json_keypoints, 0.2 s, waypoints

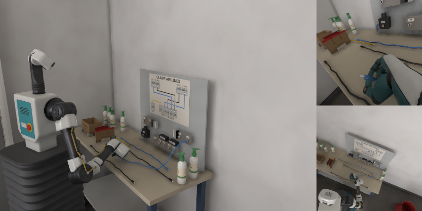R 394 -151 39, -4 78 -63, 100 4 0, 1, tips 18 36 106, 18 58 108, 6 45 62, -10 43 55, -22 42 50. Base. Camera -758 -1304 809, 80 55 -26, 56 -83 0
{"arm": {"points": [397.8, -244.1, 114.3, 383.3, -151.5, 38.7, 403.8, -150.6, 38.7], "thumb": [18.1, 35.8, 106.4], "index": [18.4, 57.6, 107.8], "middle": [6.4, 45.2, 62.3], "ring": [-10.3, 42.9, 55.4], "little": [-21.8, 42.0, 50.4]}, "base": [0.0, 0.0, 0.000]}

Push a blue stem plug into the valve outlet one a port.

{"arm": {"points": [397.8, -244.5, 114.3, 383.5, -151.9, 38.6, 403.6, -151.0, 38.6], "thumb": [18.8, 43.3, 102.3], "index": [19.6, 49.6, 103.8], "middle": [6.4, 44.5, 62.9], "ring": [-10.6, 42.5, 55.8], "little": [-21.2, 41.6, 50.6]}, "base": [0.4, 0.2, -0.001]}
